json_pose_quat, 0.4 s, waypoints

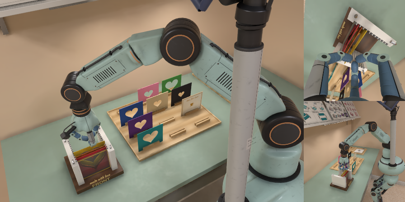R 360 478 169, 5 -1 -100, 100 0 5, 9, tips 0 -14 132, 9 7 132, -10 7 131. Base. Camera -340 584 876, 69 -37 -62, -49 -87 -4
{"arm": {"position": [0.360, 0.478, 0.169], "rotation": [0.021, 0.708, 0.705, 0.016], "gripper": 0.009, "thumb": [0.000, -0.014, 0.132], "index": [0.009, 0.007, 0.132], "middle": [-0.010, 0.007, 0.131]}, "base": [0.000, 0.000, 0.000]}

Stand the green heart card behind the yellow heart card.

{"arm": {"position": [0.399, 0.396, 0.196], "rotation": [0.016, 0.709, 0.705, 0.012], "gripper": 0.035, "thumb": [0.000, -0.026, 0.133], "index": [0.021, 0.013, 0.133], "middle": [-0.021, 0.013, 0.132]}}
